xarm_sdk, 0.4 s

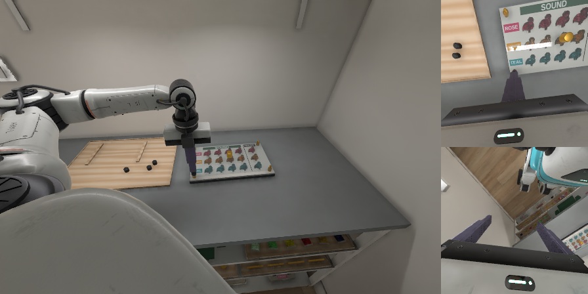R 293 -231 383, 0 0 -100, 0 100 0, 128. L 360 401 70, 0 0 -100, 77 -64 -1, 0. Base. Head 43 39. Camera 133 59 486, 57 53 -63, 68 -73 0
right.set_servo_cartesian([292.7, -231.2, 383.0, 180.0, 0.0, 179.9])
right.set_gripper_position(850)
left.set_servo_cartesian([360.2, 401.3, 70.4, -179.7, 0.0, 49.9])
left.set_gripper_position(0)
base.move(0.0, 0.0, 0.0)
head.move(43.0, 39.0)

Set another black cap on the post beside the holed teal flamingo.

right.set_servo_cartesian([292.5, -231.4, 383.1, 180.0, 0.1, 179.9])
left.set_servo_cartesian([345.0, 432.7, 91.1, -179.8, 0.0, 50.0])
left.set_gripper_position(193)
base.move(-0.2, 0.0, 0.0)
